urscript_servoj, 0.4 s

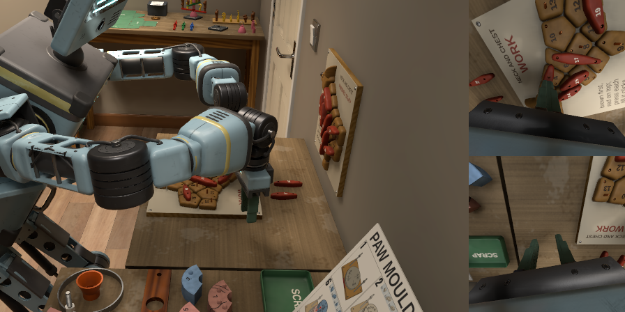R joints 136 42 -102 90 101 -88 33, 562 -250 83, 1 1 -100, -23 97 0, 34. L joints 126 9 -91 82 95 -90 131, 520 -16 54, 1 -1 -100, -84 54 -1, 0. Torso joints 355. Camera 464 -1131 695, 6 88 -47, 100 -4 6
servoj([2.3804, 0.7395, -1.7829, 1.5760, 1.7709, -1.5344, 0.5794]) # right
rq_move(176) # right
servoj([2.2023, 0.1491, -1.5940, 1.4349, 1.6605, -1.5637, 2.2836]) # left
rq_move(255) # left
set_torso([0.355])

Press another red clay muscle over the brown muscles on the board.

servoj([2.3900, 0.7396, -1.7788, 1.5749, 1.7748, -1.5423, 0.5790]) # right
servoj([2.2254, 0.1473, -1.6174, 1.4352, 1.6898, -1.5529, 2.2830]) # left
set_torso([0.351])
